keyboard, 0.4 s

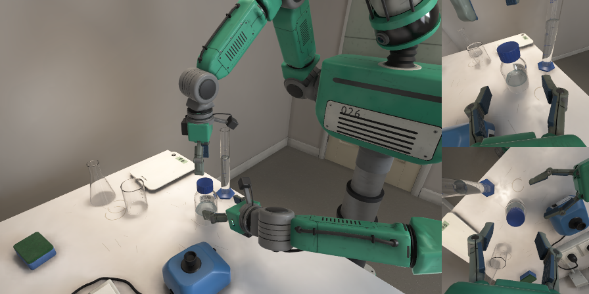R -57 403 627, -1 100 1, -12 1 -99, 75. L -7 507 564, -52 41 75, 82 -1 57, 88. Base. Camera 611, -1 49 87, 100 2 0

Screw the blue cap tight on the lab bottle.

esc
